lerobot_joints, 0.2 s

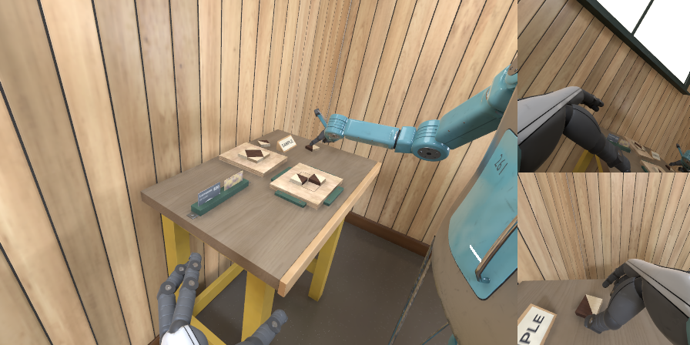R joints 18 39 -3 72 -15 -73 138, 469 -655 46, 58 -36 -73, -53 -85 -1, 41, tips 15 8 124, 15 85 125, 7 43 74. L joints 0 59 -19 98 -6 40 128, 427 243 199, 6 -99 -12, -95 -2 -31, 96, tips 15 12 123, 21 -106 124, 4 -106 125. Torso joints 385. Base. Camera 344 433 476, 29 -82 -49, -93 -37 8
{"right_j1.pos": 18.0, "right_j2.pos": 38.6, "right_j3.pos": -2.7, "right_j4.pos": 71.5, "right_j5.pos": -15.1, "right_j6.pos": -72.7, "right_j7.pos": 137.9, "right_grip.pos": 43, "right_thumb_x.pos": 14.9, "right_thumb_y.pos": 8.0, "right_thumb_z.pos": 124.4, "right_index_x.pos": 14.8, "right_index_y.pos": 84.7, "right_index_z.pos": 125.3, "right_middle_x.pos": 6.5, "right_middle_y.pos": 43.3, "right_middle_z.pos": 74.1, "left_j1.pos": 0.2, "left_j2.pos": 58.5, "left_j3.pos": -19.5, "left_j4.pos": 97.9, "left_j5.pos": -6.0, "left_j6.pos": 39.7, "left_j7.pos": 128.0, "left_grip.pos": 100, "left_thumb_x.pos": 15.1, "left_thumb_y.pos": 11.9, "left_thumb_z.pos": 123.1, "left_index_x.pos": 21.2, "left_index_y.pos": -105.6, "left_index_z.pos": 124.3, "left_middle_x.pos": 4.1, "left_middle_y.pos": -106.1, "left_middle_z.pos": 125.3, "t1.pos": 384.6, "forward.pos": 0.0, "left.pos": 0.0, "turn_left.pos": 0.0}

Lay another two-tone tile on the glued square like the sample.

{"right_j1.pos": 21.9, "right_j2.pos": 37.2, "right_j3.pos": -4.3, "right_j4.pos": 63.6, "right_j5.pos": -17.0, "right_j6.pos": -68.0, "right_j7.pos": 139.1, "right_grip.pos": 37, "right_thumb_x.pos": 14.9, "right_thumb_y.pos": 12.0, "right_thumb_z.pos": 124.4, "right_index_x.pos": 14.8, "right_index_y.pos": 79.7, "right_index_z.pos": 125.3, "right_middle_x.pos": 6.5, "right_middle_y.pos": 43.3, "right_middle_z.pos": 74.2, "left_j1.pos": 0.2, "left_j2.pos": 58.5, "left_j3.pos": -19.5, "left_j4.pos": 97.9, "left_j5.pos": -6.0, "left_j6.pos": 39.7, "left_j7.pos": 128.0, "left_grip.pos": 100, "left_thumb_x.pos": 15.1, "left_thumb_y.pos": 11.9, "left_thumb_z.pos": 123.1, "left_index_x.pos": 21.2, "left_index_y.pos": -105.6, "left_index_z.pos": 124.3, "left_middle_x.pos": 4.1, "left_middle_y.pos": -106.1, "left_middle_z.pos": 125.3, "t1.pos": 384.6, "forward.pos": -0.1, "left.pos": -0.2, "turn_left.pos": 0.0}
